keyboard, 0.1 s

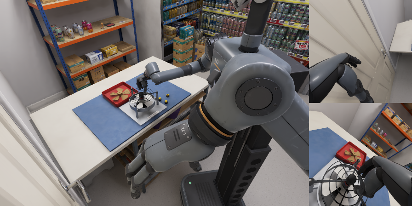R -120 759 1042, 0 100 -1, -63 1 78, 32, tips 17 22 124, 26 71 125, 6 71 125, -13 40 66. L 5 331 187, 0 100 0, 99 0 13, 96, tips 17 13 122, 29 -106 123, 6 -107 125, -18 -107 121. Base. Camera 946, -3 65 76, 100 5 0

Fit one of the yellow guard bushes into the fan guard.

R> d24 w7 q1 x8 thumb 0 1 0 index 0 -2 0 middle 0 -3 0
